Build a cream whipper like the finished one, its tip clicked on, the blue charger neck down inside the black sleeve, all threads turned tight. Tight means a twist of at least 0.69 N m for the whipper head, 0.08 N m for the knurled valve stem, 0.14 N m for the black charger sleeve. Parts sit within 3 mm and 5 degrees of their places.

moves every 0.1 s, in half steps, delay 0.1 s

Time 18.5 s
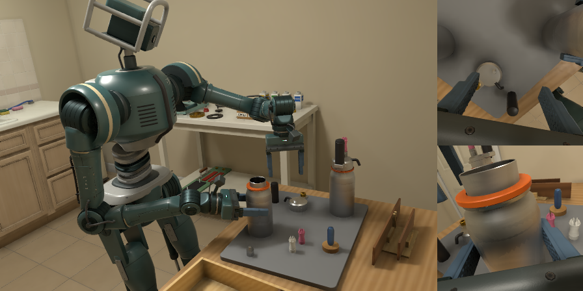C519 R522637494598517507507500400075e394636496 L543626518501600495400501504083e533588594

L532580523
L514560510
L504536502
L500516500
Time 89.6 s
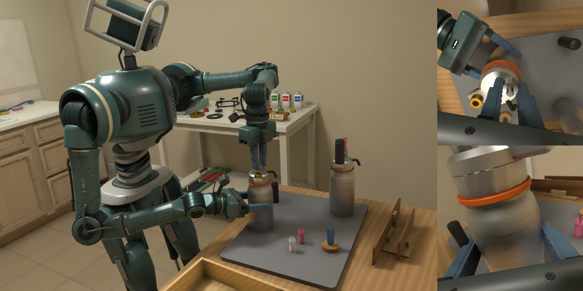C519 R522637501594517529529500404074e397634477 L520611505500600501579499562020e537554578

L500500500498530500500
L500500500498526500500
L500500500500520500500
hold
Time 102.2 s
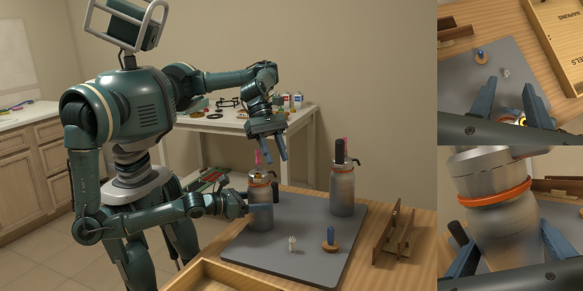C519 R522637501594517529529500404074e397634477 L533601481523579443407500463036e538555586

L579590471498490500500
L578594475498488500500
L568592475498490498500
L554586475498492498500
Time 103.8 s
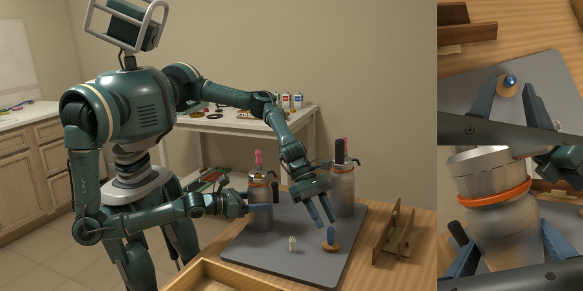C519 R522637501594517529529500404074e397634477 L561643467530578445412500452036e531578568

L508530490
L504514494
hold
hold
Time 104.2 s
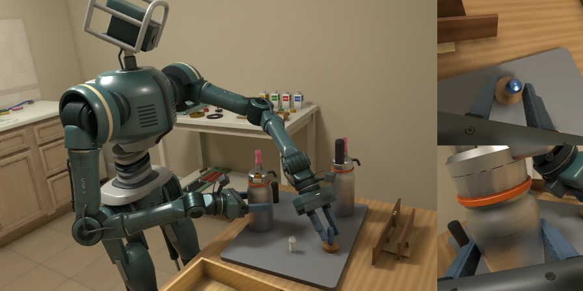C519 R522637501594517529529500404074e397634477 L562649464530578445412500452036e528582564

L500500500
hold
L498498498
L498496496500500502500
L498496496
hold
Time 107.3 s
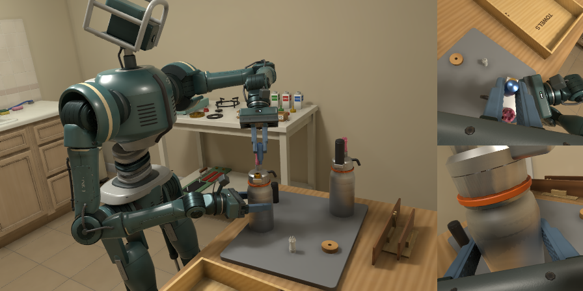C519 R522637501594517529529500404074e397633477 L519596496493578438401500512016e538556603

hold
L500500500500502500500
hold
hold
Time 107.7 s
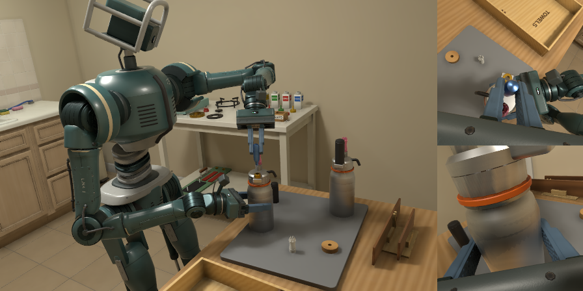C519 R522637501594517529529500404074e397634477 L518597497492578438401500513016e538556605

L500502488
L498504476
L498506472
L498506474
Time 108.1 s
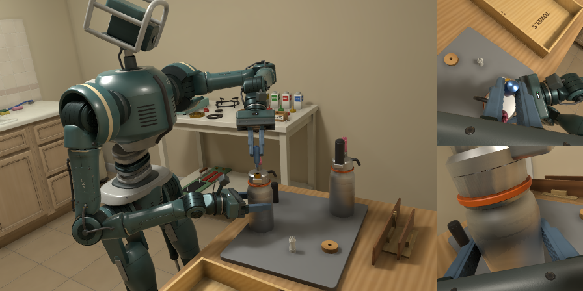C519 R522637501594517529529500404074e397634477 L517598493492578438401500513016e538556602

L500508482
L500510490
L500512496
L500514498
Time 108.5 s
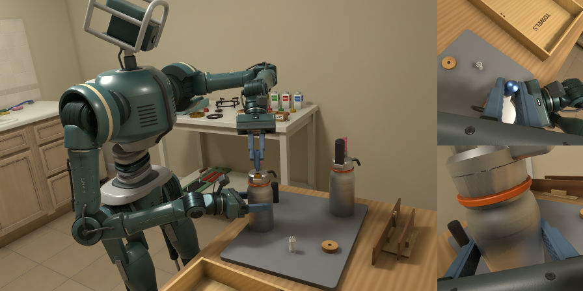C519 R522637501594517529529500404074e397634477 L517600490492578438401500513016e538557598

L500514500
L500514500
L500516500
L500516500
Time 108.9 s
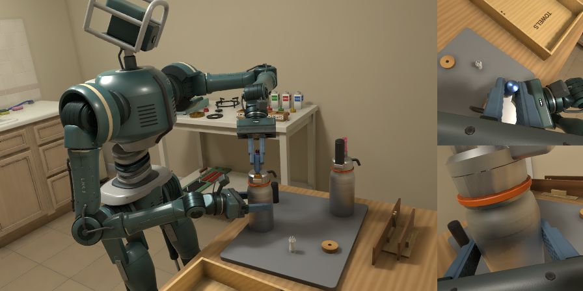C519 R522637501594517529529500404074e397634477 L517603490492578438401500513016e538559598

hold
hold
L500500498500500500500
hold
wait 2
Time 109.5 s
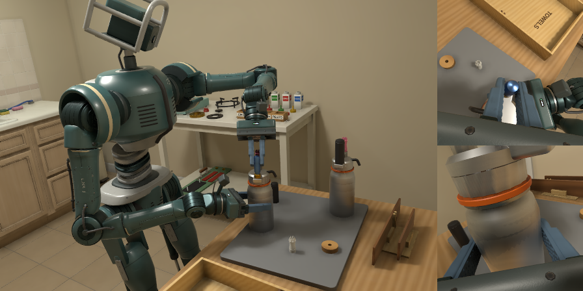C519 R522637501594517529529500404074e397634477 L517604490492578437401500513016e538559598

L500500500500500500528
hold
hold
hold
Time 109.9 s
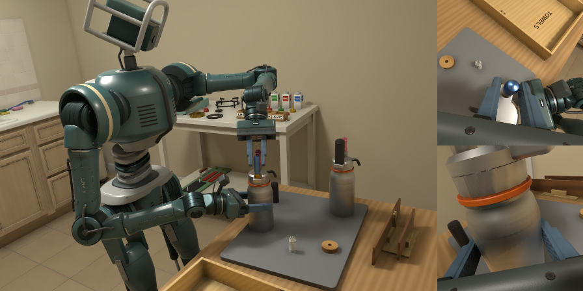C519 R522637501594517529529500404074e397634477 L517604490492578437401500513030e538559598

hold
hold
hold
L502490506
L502476516502498500500
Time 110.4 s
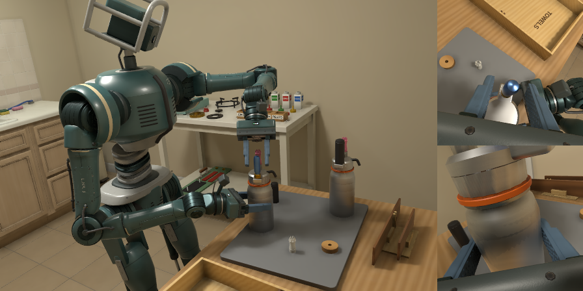C519 R522637501594517529529500404074e397634477 L517604490492578437401500513044e538559598

L495458534508494504500
L487444552514486510500
L483456576522476516500
L486486596532466519500
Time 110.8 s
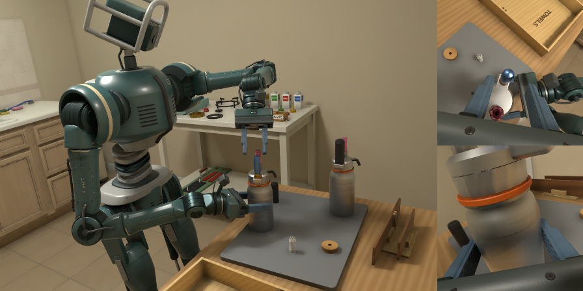C519 R522637501594517529529500404074e397634477 L516595497493581441400496507044e538554602

L506526598536460519500
L532562589536458517500e491498540
L547584579536456515500
L553590571536454513500
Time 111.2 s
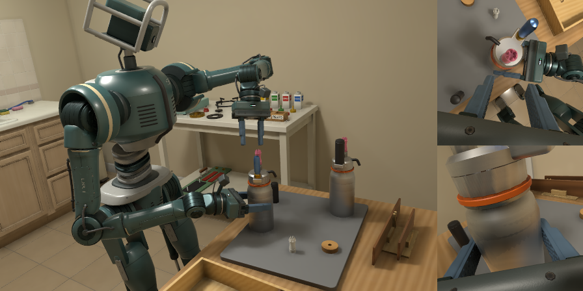C519 R522637501594517529529500404074e397634477 L517599517495592461404485476044e536551612

L553594565536454509500
L551596561536452505500
L543594549532456501500
L533586537526464500500
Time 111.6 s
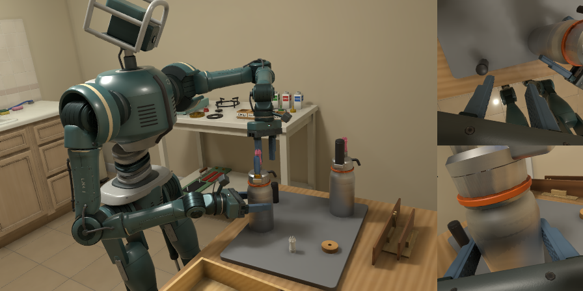C519 R522637501594517529529500404074e397634477 L529619532498599486421490440044e535556615

L520570524518474500500
L508550510510488500500
L500530502504496498500
hold
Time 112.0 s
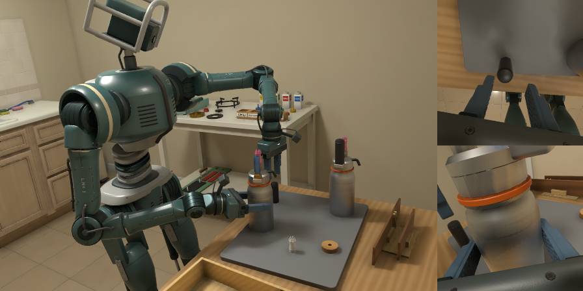C519 R522637501594517529529500404074e397634477 L534635538499600500434500425044e536561611

hold
hold
L504516504
L508532508e500504500
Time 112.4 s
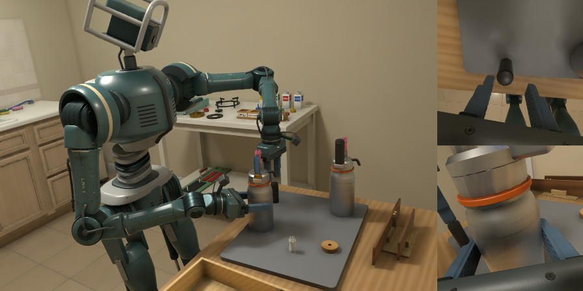C519 R522637501594517529529500404074e397634477 L534636538500600500434500425044e536562611

L506540508e500508498
L504538504
L500536502
L500528500
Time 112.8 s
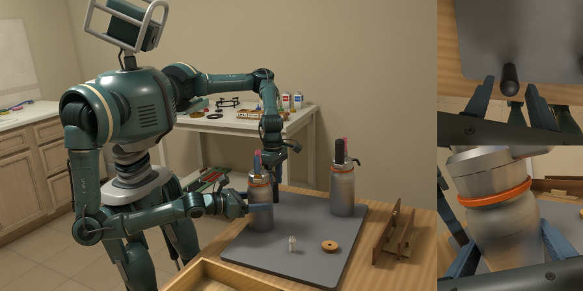C519 R522637501594517529529500404074e397634477 L535644539500600500434500425044e536564610

L500514500
hold
L500500500
hold
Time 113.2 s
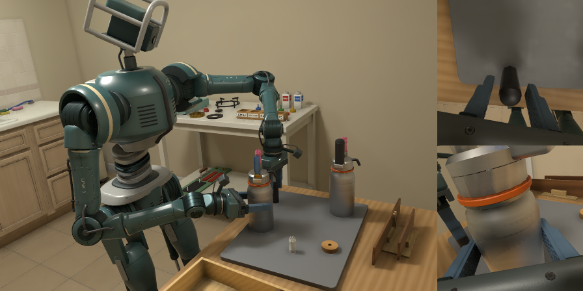C519 R522637501594517529529500404074e397634477 L535648539500600500434500425044e536566610

L500500500500500500460
L500500500500500500460
L500500500500500500460
L500500500500500500466
hold
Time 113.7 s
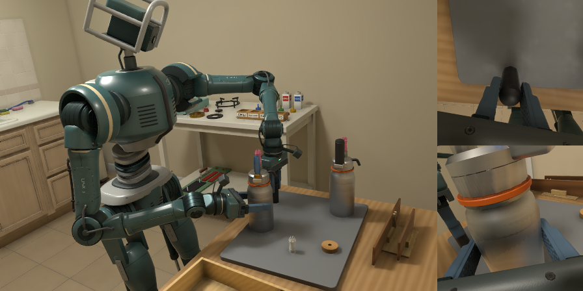C519 R522637501594517529529500404074e397634477 L535648539500600500434500425027e536566610

hold
hold
L500490500
L500476500
L502462500
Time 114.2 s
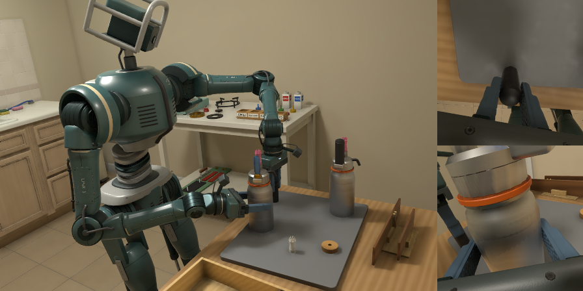C519 R522637501594517529529500404074e397634477 L535646539500600500434500425026e536566610

L500450498
L494428488500502502500
L490410478500504502500
L485398468500506500500
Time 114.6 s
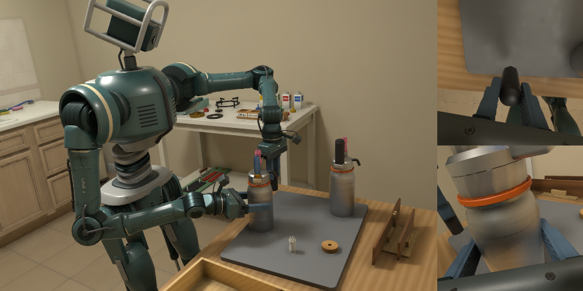C519 R522637501594517529529500404074e397634477 L534633538500600500434500425026e536561611

L485394464500506500500e504452474
L483392462500506502500e501444468
L481392462500506502500e499448464
L481394458500506500500
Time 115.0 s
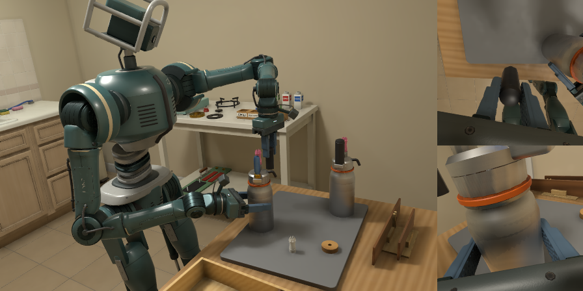C519 R522637501594517529529500404074e397634477 L531609530500600500431500428026e537551606

L479398454500506500500
L475402446500506500500
L473410438500506500500
L467432423500506500500
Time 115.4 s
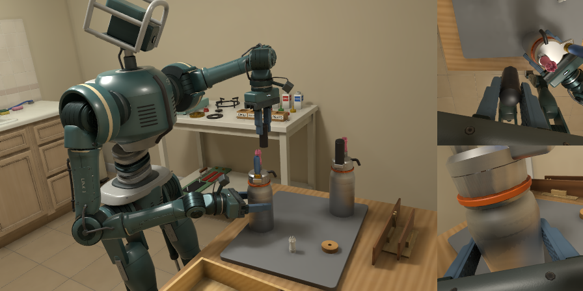C519 R522637501594517529529500404074e397634477 L526587519500600500428500431026e536540596

L460456411500506502500
L460482413500504502500
L467500425498504500500
L477512444
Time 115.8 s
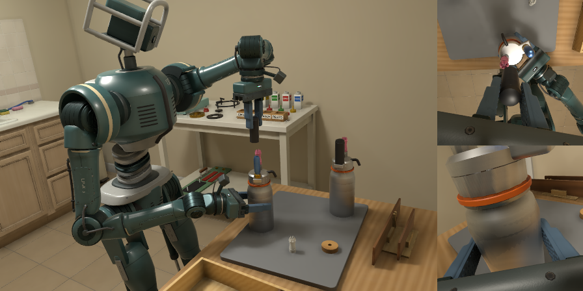C519 R522637501594517529529500404074e397634477 L518579501500600501425500434026e532534576

L485516462
L494510480
L498504494
hold
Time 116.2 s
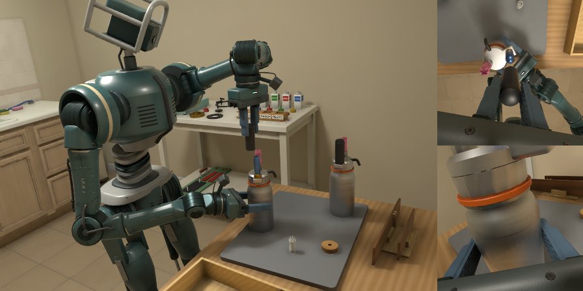C519 R522637501594517529529500404074e397634477 L515581494500600500425500434026e529535567

hold
L508500496
L516502492
L518504490
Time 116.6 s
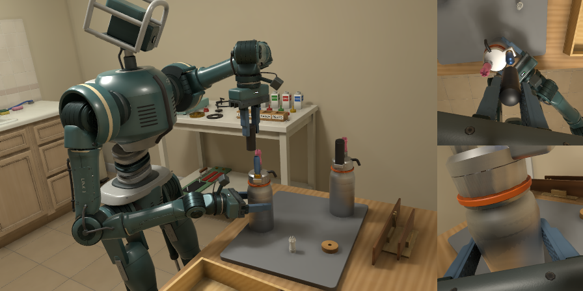C519 R522637501594517529529500404074e397634477 L516581493500600500424500434026e529535567

L516504490
L510504492
L506506496
L504510498
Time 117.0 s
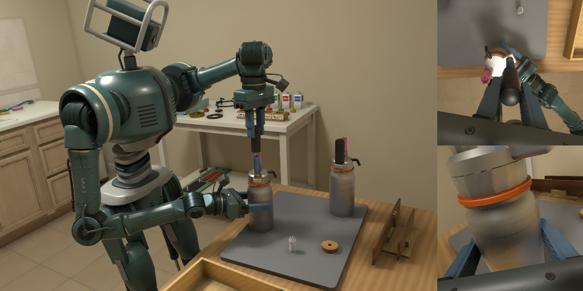C519 R522637501594517529529500404074e397634477 L519582491500600500424500434026e529536566

L502514498
L502518500
L500524500
L500532500
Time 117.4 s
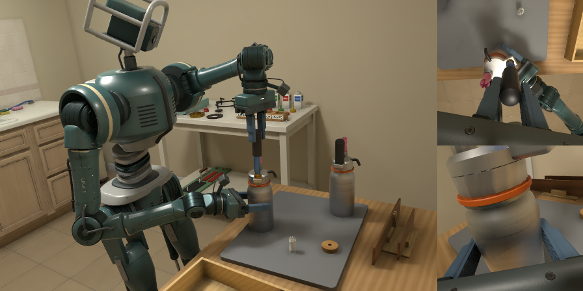C519 R522637501594517529529500404074e397634477 L519586491500600500424500434026e530537566

L500538500
L500542500e504512500
L500542500
L500532498
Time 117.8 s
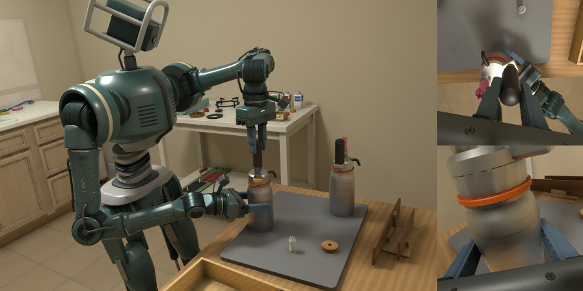C519 R522637501594517529529500404074e397634477 L519594491500600500424500435026e531541566

L500524500
L500520500
L502518500
hold
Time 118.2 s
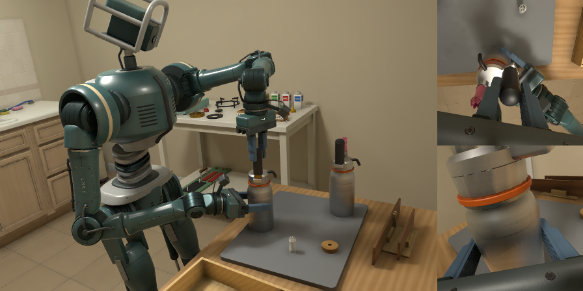C519 R522637501594517529529500404074e397634477 L519599491500600500424499435026e531543566

L502512500
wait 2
L502506500
L500498500
L500496502
L500494502
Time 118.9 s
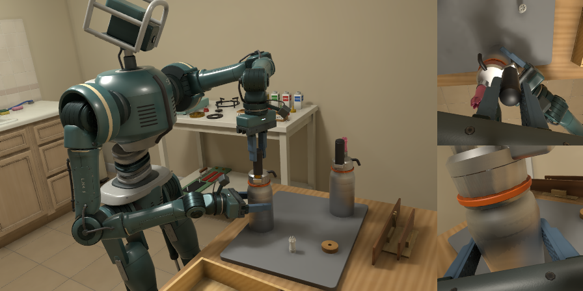C519 R522637501594517529529500404074e397634477 L519599491500600500424499435026e531543566

hold
L500502500
L500508500
L500512500
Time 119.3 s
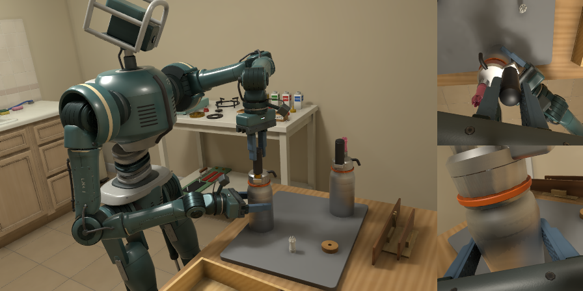C519 R522637501594517529529500404074e397634477 L519599491500600500424500435026e531543566

L500514500
L502520500
hold
hold
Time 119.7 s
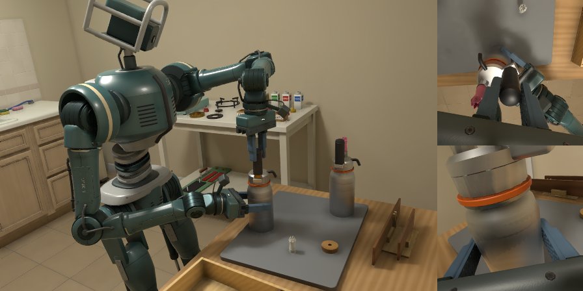C519 R522637501594517529529500404074e397634477 L519599491500600499424499435026e531543566

L500510500
L500500502
L498496502
L498494502
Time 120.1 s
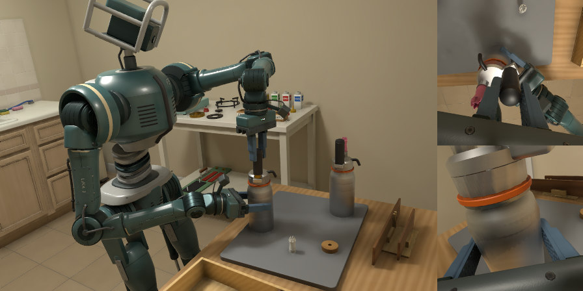C519 R522637501594517529529500404074e397634477 L519599491500600499424499435026e531543566

hold
L500502500
L500508500
L500512500
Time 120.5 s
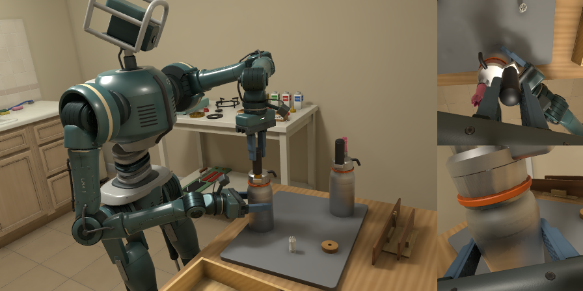C519 R522637501594517529529500404074e397634477 L519599492500600500424500435026e531543566

L502516500
L502520500
hold
hold
L502510500
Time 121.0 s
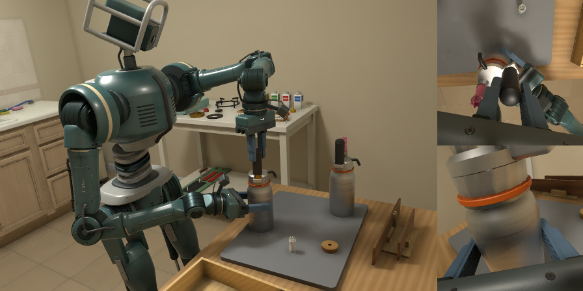C519 R522637501594517529529501404074e397634477 L518599491500600499424499435026e532543566

L502500500
L500496500
L500496498
hold
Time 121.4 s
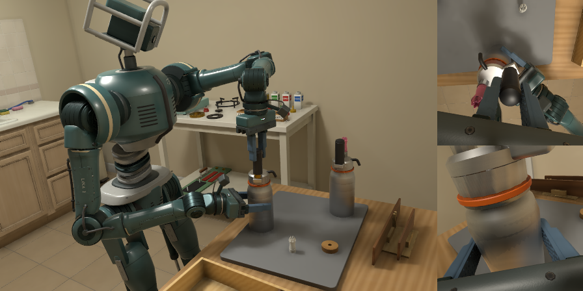C519 R522637501594517529529500404074e397634477 L519599491500600500424500435026e531543566

L500502500
L500508500
L502512500
L500514500
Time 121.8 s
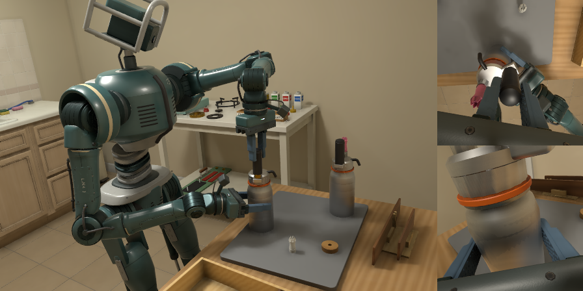C519 R522637501594517529529500404074e397634477 L519599491500600500424500435026e531543566

L500520500
hold
hold
L502510502
L500500500
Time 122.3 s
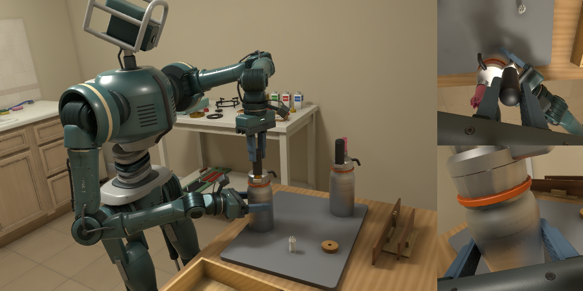C519 R522637501594517529529501404074e397634477 L518599491500600499424499435026e531544566

L500496498
hold
hold
L500502500
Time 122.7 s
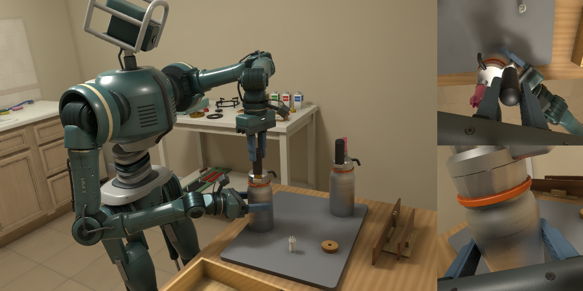C519 R522637501594517529529500404074e397634477 L519599491500600500424500435026e531543566

L500506500
L500512500
L500514500
L500512500
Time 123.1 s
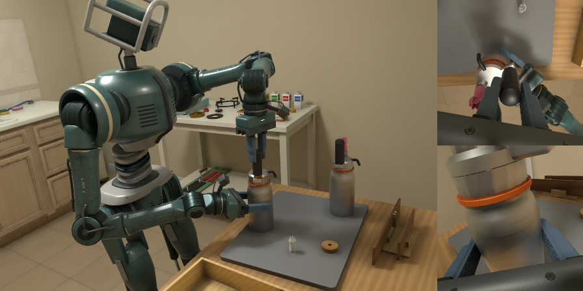C519 R522637501594517529529500404074e397634477 L518600491500600500424500435026e531544566

L500510500
hold
hold
L502508500500546500500
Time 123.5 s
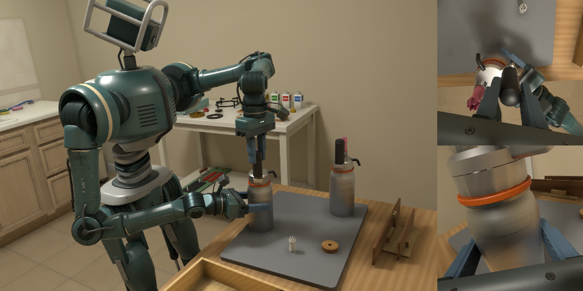C519 R522637501594517529529500404074e397634477 L518601491501600500424500435026e531544565

L502506500498594500500
L502504500498612500500
L502502500498614500500
L502502500498614500500
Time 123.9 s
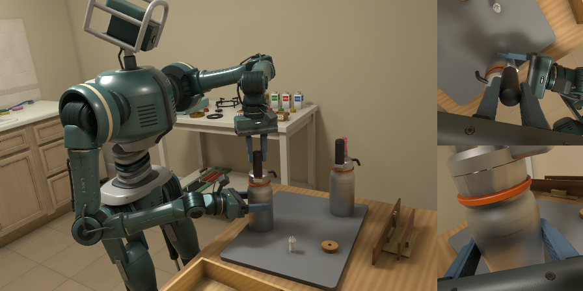C519 R522637501594517529529500404074e397634477 L518601491500600500400500495026e531546565

L502502500496614500500e502504502
L502502500496612500500
L500502500496612498500
L500502500496612498500
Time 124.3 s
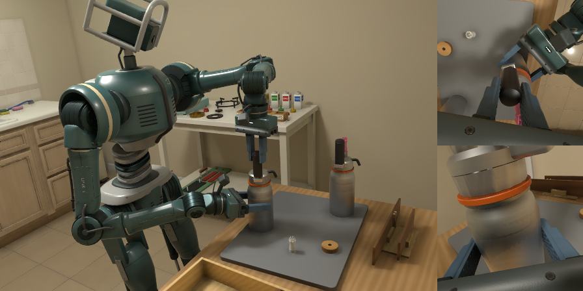C519 R522637501594517529529500404074e397634477 L518601491500600500424500564026e532547565

L502502500496612500500
L502502500496614500500
L502502500496612498500
L502502500496612498500
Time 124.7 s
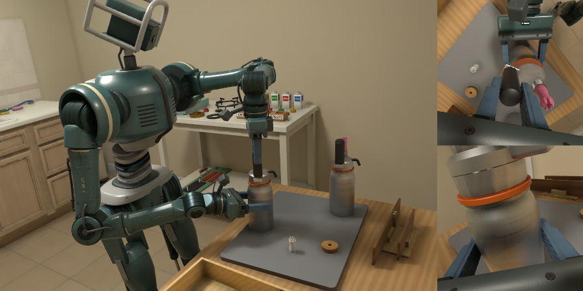C519 R522637501594517529529500404074e397634477 L518601491500600500509500600026e532549565

L502502500496614500500
L502502500496614500500
L502502500496612500500
L502502500496612500500e502502506
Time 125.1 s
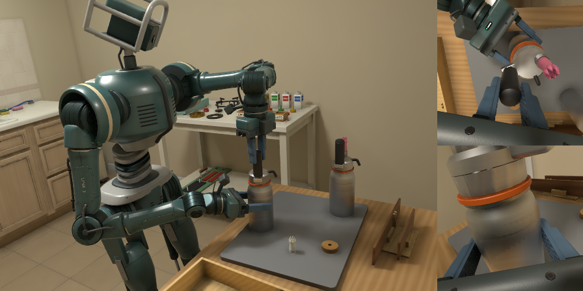C519 R522637501594518529529500404074e397634477 L518601491500600501581499558026e532551565

L502504500496606500500
L500502500496566500500
L500502500498522500500
hold
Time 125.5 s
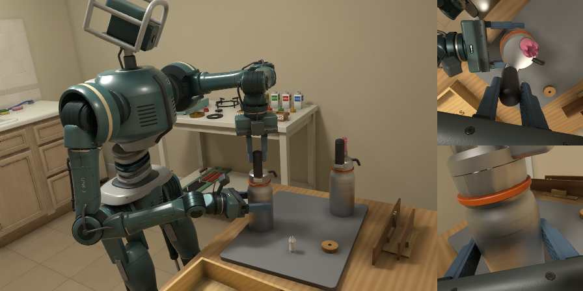C519 R522637501594518529529500404074e397634477 L518601491500600500600500501026e532552565

hold
L502502500498500502510
hold
hold
hold
